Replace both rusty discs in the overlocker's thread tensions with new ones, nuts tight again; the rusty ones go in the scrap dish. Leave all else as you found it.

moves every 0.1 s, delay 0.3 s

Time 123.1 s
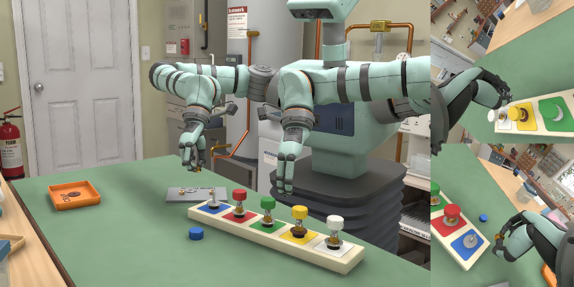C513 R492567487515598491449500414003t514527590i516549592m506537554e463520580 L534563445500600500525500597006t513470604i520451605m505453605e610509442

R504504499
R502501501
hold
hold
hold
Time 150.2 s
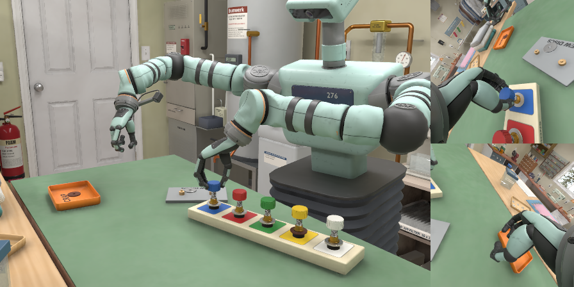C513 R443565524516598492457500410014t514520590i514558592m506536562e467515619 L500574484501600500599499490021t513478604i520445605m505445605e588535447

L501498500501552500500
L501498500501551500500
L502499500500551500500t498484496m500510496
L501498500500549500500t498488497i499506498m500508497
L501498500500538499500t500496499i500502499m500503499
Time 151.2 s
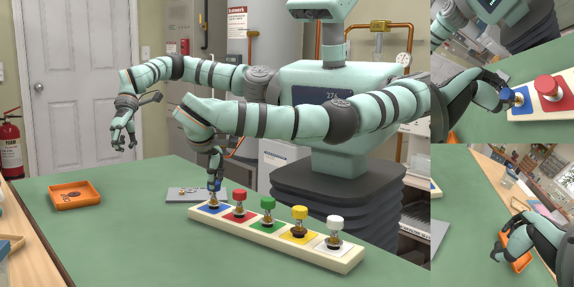C513 R443565524516598492457500410014t514520590i514558592m506536562e467516619 L500574484500600501473501404023t514479604i520444605m505444606e563534470

L502499501500468500500t500503500
L502498500500456500500t500501500m500497500
L503498500500451501500t499500500
L502499500500449501500
L502499500501448501500
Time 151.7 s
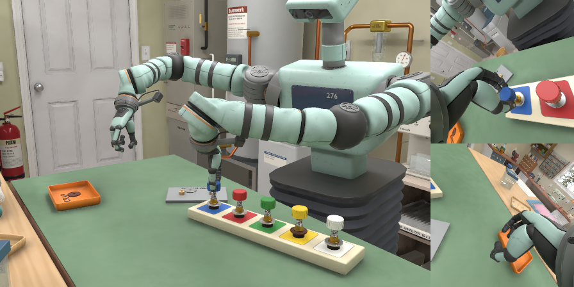C513 R443565524516598492457500410014t514520590i514558592m506536562e467516619 L500574484501600499499499400031t514483604i520439605m505440606e569537463

L502498501501449500500
L501498501501450500500
L501499500500450501500
L502499500500449501500
L501498500501449501500
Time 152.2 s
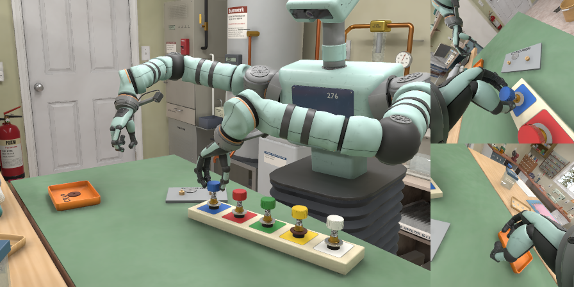C513 R443565524516598492457500410014t514520590i514558592m506536562e467516619 L500574484501600499581499442032t513483604i520438605m505438606e587539449

L501498501501449501500
L501498501500449500500
L500498500499449500500
L501498500499449500500
L502498500500449500500
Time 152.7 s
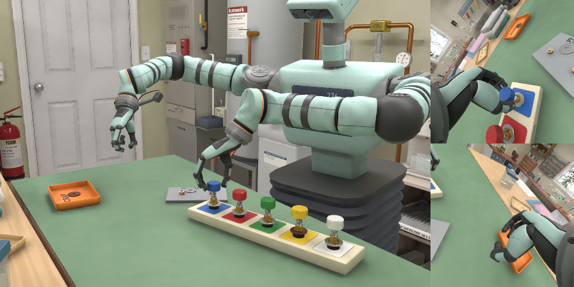C513 R443565524516598492457500410014t514520590i514558592m506536562e467516619 L500574484500600501595500533032t513483604i520438605m505438606e584528449

L502498500500451499500t499498500i500503500m500504499
L501497500499462499500t499495500i500505500m500506499
L501497501499475500500
L502498500500487500500t500496500i500505500m500505500
Lt501501500i500505500m500499500
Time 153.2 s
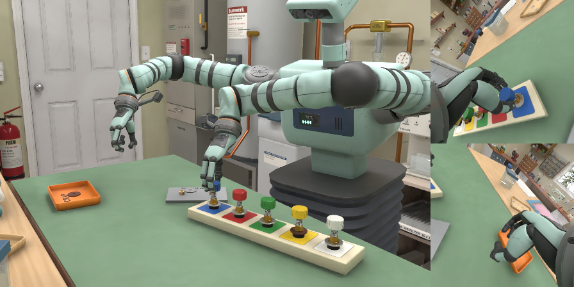C513 R443565524516598492457500410014t514520590i514558592m506536562e467516619 L500574484499600501537500593032t513483604i520438605m505438606e567514465

Li499505500
Lt501496499i499501499m500502499
L502498501500501500500t501488498i499503499m500506499
L502498501500507500500t500489498m500505499
L502498501500516500500i499504499m500504499
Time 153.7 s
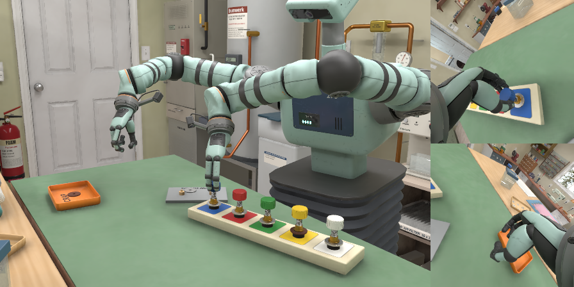C513 R443565524516598492457500410014t514520590i514558592m506536562e467516619 L500574484500600500506500600025t513482604i521445606m505442605e563510471

L502499500501531500500t500490498i499506498m500505498
L502499500501544500500t500488497i499507498m500507498
L502499500500550500500t500487497i499508498
L502499500500552501500t500485496m500508497
L502499500501551501500t500483495i499509497m500508497
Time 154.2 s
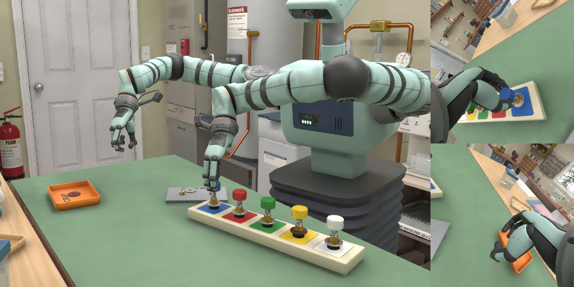C513 R443565524516598492457500410014t514520590i514558592m506536562e467516619 L500574484500600500532500595022t513479604i520444605m505444605e568514464

L502499500501551500500m500509497
L502499500500552500500
L502499500500552501500
L502499500501551500500
L501499499501551500500
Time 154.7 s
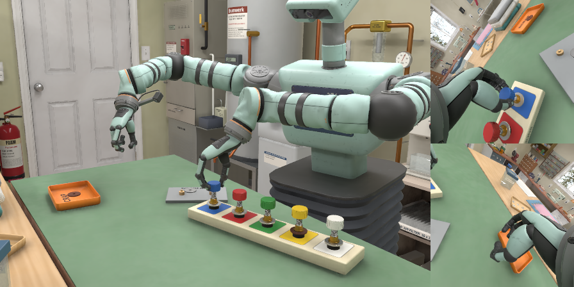C513 R443565524516598492457500410014t514520590i514558592m506536562e467516619 L500574484501600500596499528021t513478604i521445605m505444605e585529449

L501498499501551500500
L501499500501551500500
L501499500501551500500
L501498500501552500500
L501499500501552500500
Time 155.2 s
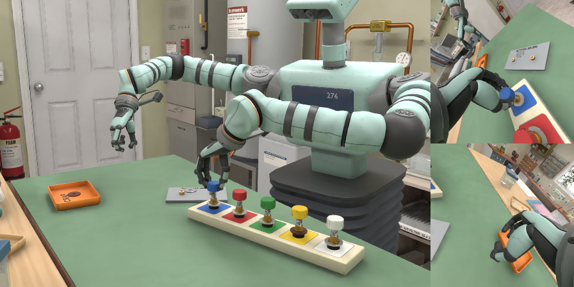C513 R443565524516598492457500410014t514520590i514558592m506536562e467516619 L500574484501600499577499437021t513478604i521445605m505444605e586538449

L501499500500549500500t499488496i498507498m500507497
L501498500499538500500t500496499i499502499m500503499
L501498500499524500500t500501500i500499500m500499500
L502498500499511499500t500501500m500499500
L502498501500501499500t499502500i500499500m500498500
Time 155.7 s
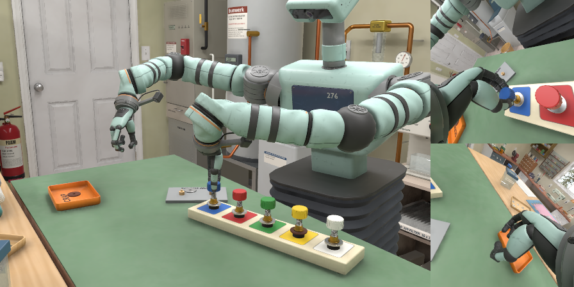C513 R443565524516598492457500410014t514520590i514558592m506536562e467516619 L500574484500600501492501400021t513478604i521445605m505444605e567536464

L502499501500491500500t499503500i500498500m500498500
L502499501500482500500t499504500i500496500m500496500e513512485
L502498500500469500500m500497500
L502498500500456500500e533521470
L503498500500450500500m500499500
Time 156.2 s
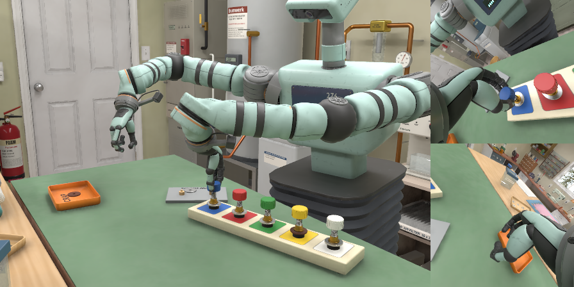C513 R443565524516598492457500410014t514520590i514558592m506536562e467516619 L500574484500600500474500404025t514480604i521442605m505442605e563534469

L503498500500449500500i499500500
L502499500500449501500i499500500
L501499501500450501500
L501499501501450501500
L501498500501449501500e508488493
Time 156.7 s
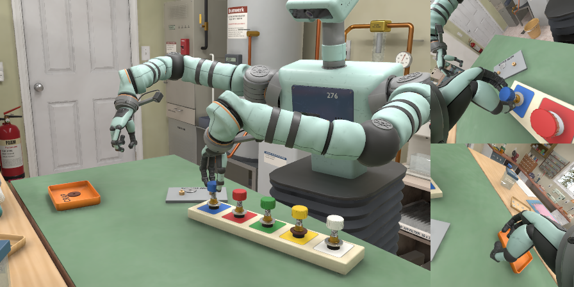C513 R443565524516598492457500410014t514520590i514558592m506536562e467515619 L500574484501600499553499415032t513483604i521438605m505438605e581543454

L502498500500449500500
L501498501500449500500
L501498501500450501500
L501498500500449501500
L501498500500449500500
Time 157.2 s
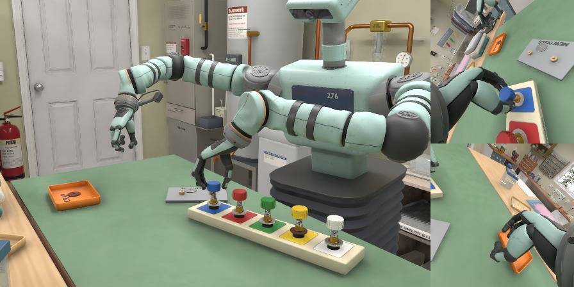C513 R443565524516598492457500410014t514520590i514558592m506536562e467516619 L500574484501600500600499495032t513483604i520438605m505438605e588537448

L501498500500449499500
L501498500500449499500e465466533
L501498500499451500500t500498500i500502500m500503500
L501497500499462500500t500496500i500504500m500505500
L502497500500475500500i500504500m500505500
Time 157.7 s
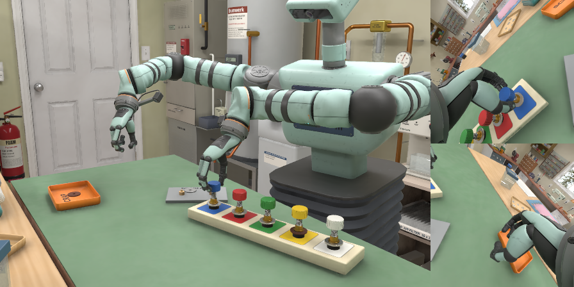C513 R443565524516598492457500410014t514520590i514558592m506536562e467516619 L500574484500600501562499579032t513483604i520438605m505438605e574524457

L502498500500488500500t499496500i500504500m500505500
Lt499497500i500504500m500501500
Lt500501500i500505500
L502499501500500500500t500497500i500501500m500503499
Lt501489498i499504499m500507498
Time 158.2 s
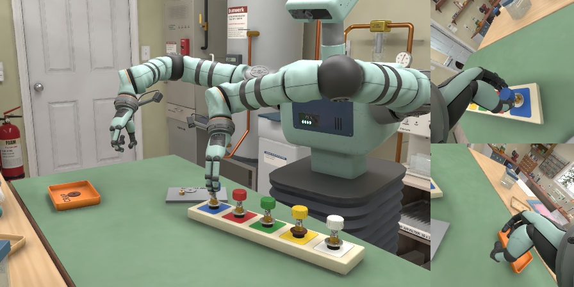C513 R443565524516598492457500410014t514520590i514558592m506536562e467516619 L500574484500600500506500600025t513480604i520442605m506442606e564513469

L502498501500501500500
L502498500500507500500t501488497i499505498
L502499500500516500500i499506498m499507497
L502499500500531500500t500487496i499507498m499509497
L502499500501544500500t500487497
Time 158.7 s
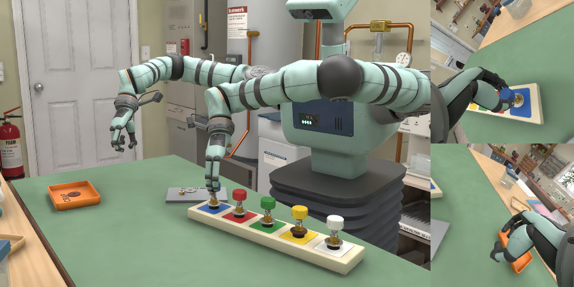C513 R443565524516598492457500410014t514520590i514558592m506536562e467516619 L500574484500600500508500600023t513479604i520444605m506443606e564512470

L502499500501550500500
L502498500500551500500t500485496i499508498m500510497
L502498500500551500500t499483495i499509498
L502499500500551501500t499482494m500511496
L502499500501552501500
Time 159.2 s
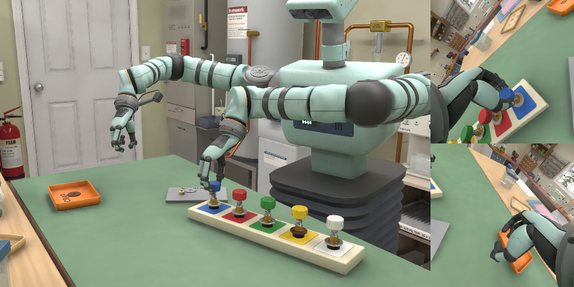C513 R443565524516598492457500410014t514520590i514558592m506536562e467516619 L500574484501600500572499570021t514478604i520444605m505444605e575523456

L502499499501552500500
L502499499501551500500
L502499499501551500500e496518505
L501499499501551500500
L501498499501551500500
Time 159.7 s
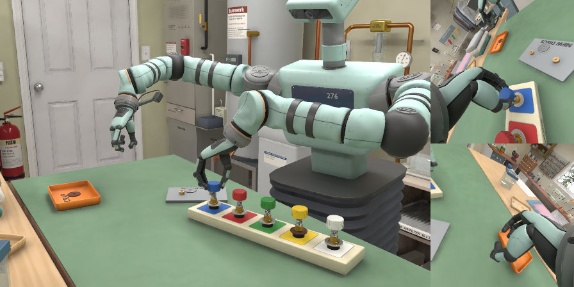C513 R443565524516598492457500410014t514520590i514558592m506536562e467516619 L500574484501600499599499489021t514478604i520444605m506444606e588536447

L501498500501552500500
L501499500500552500500
L501498500500551500500
L501498500500549500500t498487496i499507498m500508497
L501498500500538500500t499496499i500502499m500503499
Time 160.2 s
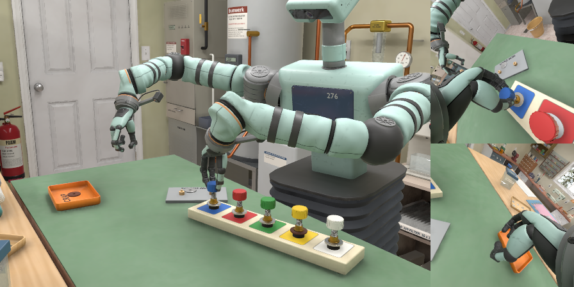C513 R443565524516598492457500410014t514520590i514558592m506536562e467516619 L500574484500600500539500408021t514478604i520444605m506444606e580541454

L501498500499524500500t500501500i500499500m500499500
L502498500499511500500t500501500i500499500
L502498500499501499500t499502500i500499500m500499500
L502499500499492499500t499502500i500498500m500498500
L502499501500483500500t499505500i499496500m500495500
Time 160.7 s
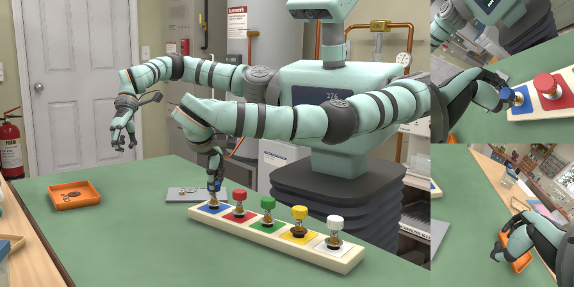C513 R443565524516598492457500410014t514520590i514558592m506536562e467516619 L500574484500600500472500404024t515479604i521442605m506442606e563535470

L502498500500469500500t499503500i499495500m500495499
L502498500500458500500i499497500m500497499
L503498500500453501500t499501500i500499500m500500499
L503498500500452501500m500501500
L502499500501453501500i500501500
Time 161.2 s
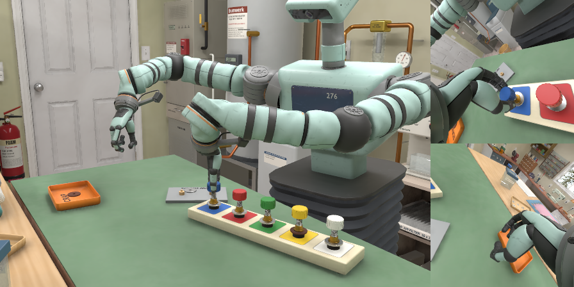C513 R443565524516598492457500410014t514520590i514558592m506536562e467516619 L500574484501600499506499400033t514483604i520438605m506437605e568538463

L501499501501453501500
L501498501500452500500
L501498501500453500500
L501498500501453501500
L502498500501452501500
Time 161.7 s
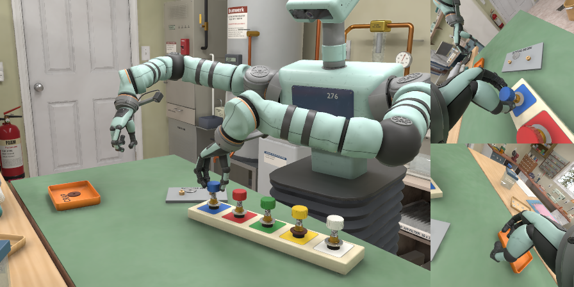C513 R443565524516598492457500410014t514520590i514558592m506536562e467516619 L500574484501600499583499444033t513483604i520438605m506438605e586540449

L502498500500452500500
L501499500500452500500
L500498500500452500500
L500498500500454500500t500498500i500503500m500503500
L501498500499464500500t500496500i500506500m500505500
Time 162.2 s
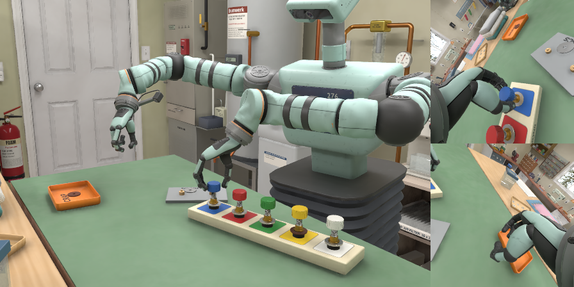C513 R443565524516598492457500410014t514520590i514558592m506536562e467516619 L500574484501600500596499530033t513483604i520438605m506438605e586530448

L502498500499476500500
L502498500500488500500t499496500i500506500m500505500
L502498500500496500500t500501500i500506500m500505500
Li500501500m500505500
Lt501496499i500503499m499501499
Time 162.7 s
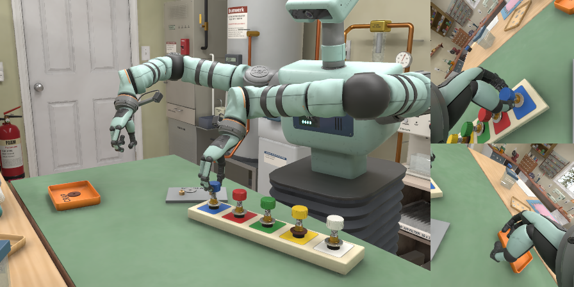C513 R443565524516598492457500410014t514520590i514558592m506536562e467516619 L500574484500600500558500581026t513481604i520443606m506442605e574520457

L502499501500501500500t501487497i499506498m499503498
L502498501500507500500t501482495i499509497m499506497
L502498501500516500500t501486497i499507498m500505498
L502499500500530500500i499508497m500506498
L501498500501542500500t501488498
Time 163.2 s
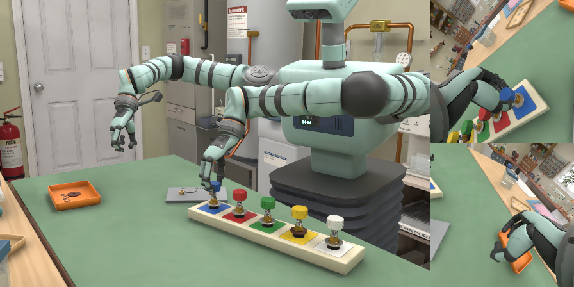C513 R443565524516598492457500410014t514520590i514558592m506536562e467516619 L500574484500600500558500581022t513480604i520445606m505444605e573520458

L502498500501547500500t501487497
L502499500500548500500t502485496i498509498m500507498
L502499501500548501500t502483495i498511497m500508497
L502499501501548501500
L502499500501548500500e501519502
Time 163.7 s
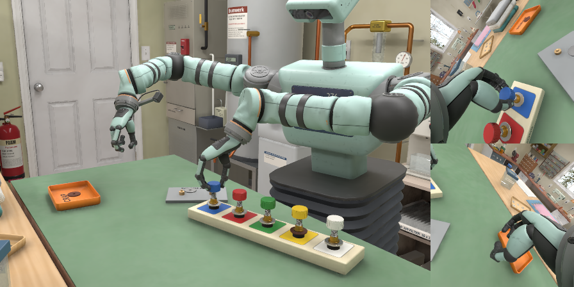C513 R443565524516598492457500410014t514520590i514558592m506536562e467516619 L500574484501600500597499526021t513479604i521444605m505445605e584529450

L501498500500549500500
L501499500500549500500
L502499500500548501500
L502499500500548501500
L502499500500549500500
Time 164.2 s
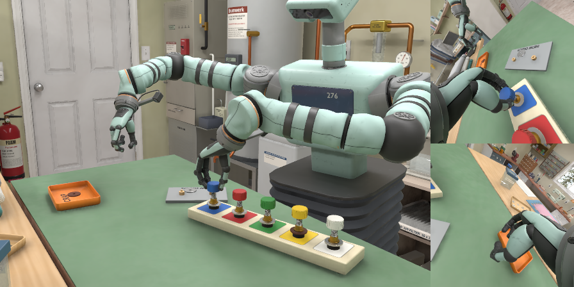C513 R443565524516598492457500410014t514520590i514558592m506536562e467515619 L500574484501600500579499439021t513478604i520445605m505445605e587538448

L502498500500549500500
L502498500500546500500t501487497i499509498m500506498
L502499500499535500500t500496499i500503499m500502499
L502498500499523500500t500501500i500499500m500499500
L502498500499511500500t500501500m500499500
